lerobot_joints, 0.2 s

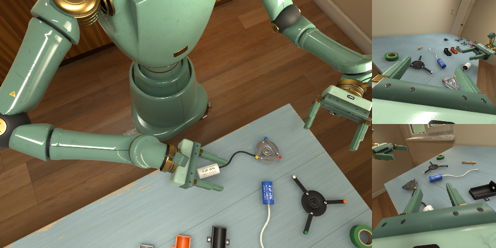R joints 70 64 -84 116 2 -15 -106, 570 -175 89, 72 62 -32, 66 -75 5, 60. L joints 49 18 -15 75 113 -73 136, 664 113 129, 41 -90 -17, -91 -41 -1, 110. Torso joints 243. Camera 614 -327 725, -30 24 -92, 59 80 1
{"right_j1.pos": 70.3, "right_j2.pos": 64.1, "right_j3.pos": -84.1, "right_j4.pos": 115.6, "right_j5.pos": 1.7, "right_j6.pos": -15.1, "right_j7.pos": -106.1, "right_grip.pos": 54, "left_j1.pos": 49.3, "left_j2.pos": 18.3, "left_j3.pos": -14.8, "left_j4.pos": 75.0, "left_j5.pos": 113.2, "left_j6.pos": -73.0, "left_j7.pos": 136.1, "left_grip.pos": 100, "t1.pos": 242.7}

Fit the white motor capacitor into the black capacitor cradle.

{"right_j1.pos": 90.2, "right_j2.pos": 66.4, "right_j3.pos": -105.6, "right_j4.pos": 112.0, "right_j5.pos": 6.5, "right_j6.pos": 0.8, "right_j7.pos": -114.8, "right_grip.pos": 54, "left_j1.pos": 49.3, "left_j2.pos": 18.4, "left_j3.pos": -14.8, "left_j4.pos": 75.0, "left_j5.pos": 113.2, "left_j6.pos": -73.0, "left_j7.pos": 136.2, "left_grip.pos": 100, "t1.pos": 242.7}
